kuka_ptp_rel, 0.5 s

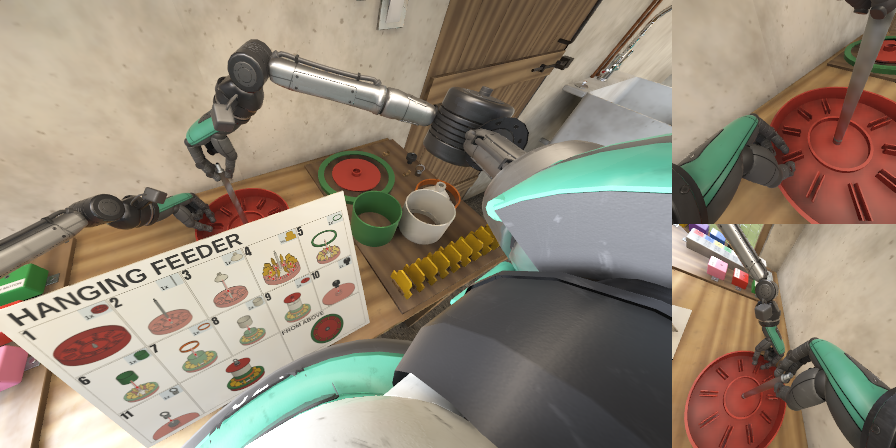R joints 77 39 -70 97 80 -62 -2, 522 -38 199, 1 2 -100, 55 84 3, 5, tips 15 37 123, 24 57 125, 6 56 125, -9 40 59, -21 40 53. L joints 73 34 -92 72 100 -34 6, 568 46 28, -22 -36 -91, -87 48 2, 5, tips 15 -32 124, 15 -61 125, 7 -43 74, -10 -40 66, -22 -39 60. Torso joints 319. Base. Head -31 50. Camera 89 -41 517, 50 -33 -80, -52 -85 3

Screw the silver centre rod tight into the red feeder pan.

R: PTP_REL {A1 2.49, A2 -7.98, A3 -5.03, A4 7.56, A5 -32.78, A6 -24.42, A7 66.73}
R: GRIP(0.0)
R: SET_ring({ring_x -0.5, ring_y 1.5, ring_z -2.2})
R: SET_little({little_x -0.7, little_y 1.9, little_z -2.3})
L: PTP_REL {A1 -0.03, A2 -0.06, A3 0.04, A4 -0.12, A5 0.07, A6 -0.04, A7 -0.11}
L: GRIP(5.3)
L: SET_middle({middle_x -1.1, middle_y -1.0, middle_z 0.0})
